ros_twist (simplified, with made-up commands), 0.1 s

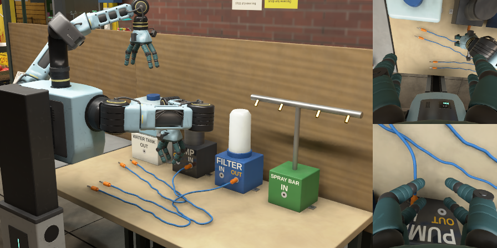R 449 -147 89, -1 0 -100, -12 99 0, 30, tips 18 -23 131, 19 23 131, -19 23 131, -19 -23 131. L 467 15 456, 0 0 -100, 0 -100 0, 112, tips 19 66 131, 19 -66 131, -19 -66 131, -19 66 131. Base. Camera -929 -1292 735, 76 59 -27, 61 -79 -1

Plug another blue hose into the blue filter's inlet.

right_twist: {linear: {x: 0.000, y: 0.240, z: -0.001}, angular: {x: 0.00, y: 0.04, z: 1.27}}
right_gripper: {position: 0.029}
right_thumb: {thumb_x: 0.000, thumb_y: 0.000, thumb_z: 0.000}
right_index: {index_x: 0.000, index_y: 0.000, index_z: 0.000}
right_middle: {middle_x: 0.000, middle_y: 0.000, middle_z: 0.000}
right_ring: {ring_x: 0.000, ring_y: 0.000, ring_z: 0.000}
left_twist: {linear: {x: 0.004, y: 0.002, z: -0.002}, angular: {x: 0.00, y: 0.00, z: 0.00}}
left_gripper: {position: 0.112}
left_thumb: {thumb_x: 0.000, thumb_y: 0.000, thumb_z: 0.000}
left_index: {index_x: 0.000, index_y: 0.000, index_z: 0.000}
left_middle: {middle_x: 0.000, middle_y: 0.000, middle_z: 0.000}
left_ring: {ring_x: 0.000, ring_y: 0.000, ring_z: 0.000}
cmd_vel: {linear: {x: 0.000, y: 0.000}, angular: {z: 0.00}}
